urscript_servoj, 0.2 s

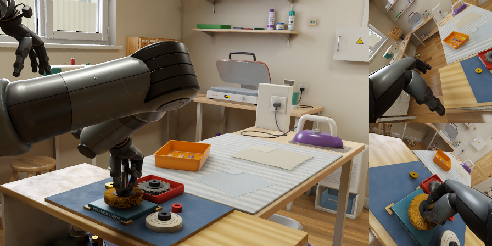R joints 97 83 -113 124 51 -48 83, 582 -226 914, -1 0 -100, 100 -4 -1, 23, tips 17 26 123, 25 65 124, 6 65 124, -14 43 57. L joints 90 51 -50 99 69 -98 62, 616 74 1193, 0 0 -100, -100 0 0, 96, tips 17 13 122, 29 -106 123, 6 -107 125, -18 -107 121. Torso joints 591. Camera -351 -669 1291, 94 29 -19, 30 -95 4
servoj([1.7000, 1.4510, -1.9691, 2.1713, 0.8823, -0.8320, 1.4524]) # right
rq_move(194) # right
set_thumb([0.017, 0.026, 0.123]) # right
set_index([0.025, 0.065, 0.124]) # right
set_middle([0.006, 0.065, 0.124]) # right
set_ring([-0.014, 0.043, 0.057]) # right
servoj([1.5662, 0.8920, -0.8708, 1.7349, 1.2077, -1.7127, 1.0801]) # left
rq_move(0) # left
set_thumb([0.017, 0.013, 0.122]) # left
set_index([0.029, -0.106, 0.123]) # left
set_middle([0.006, -0.107, 0.125]) # left
set_ring([-0.018, -0.107, 0.121]) # left
set_torso([0.591])

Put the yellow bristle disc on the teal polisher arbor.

servoj([1.6984, 1.4494, -1.9702, 2.1693, 0.8831, -0.8302, 1.4519]) # right
rq_move(190) # right
set_thumb([0.017, 0.025, 0.123]) # right
set_index([0.025, 0.066, 0.124]) # right
set_middle([0.006, 0.066, 0.124]) # right
set_ring([-0.013, 0.043, 0.057]) # right
servoj([1.5667, 0.8907, -0.8715, 1.7329, 1.2074, -1.7124, 1.0794]) # left
